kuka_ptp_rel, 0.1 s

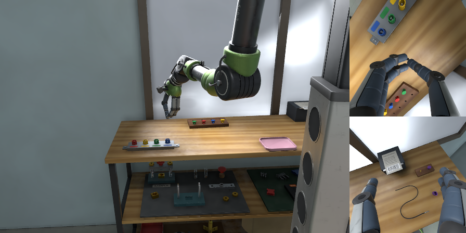R joints 2 -3 106 43 -64 70, 605 -174 203, 71 -6 -71, -9 -100 0, 126, tips 0 -75 146, 12 74 147, -12 74 147. L joints 31 5 90 -24 -54 -159, 469 528 105, -6 18 -98, 66 74 10, 0, tips 0 8 145, 12 -9 147, -12 -5 146. Torso joints 736. Base. Camera -615 285 494, 92 18 -34, 18 -98 -3

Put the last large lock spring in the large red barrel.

L: PTP_REL {A1 1.91, A2 -0.47, A3 -0.28, A4 -2.40, A5 1.37, A6 0.21}
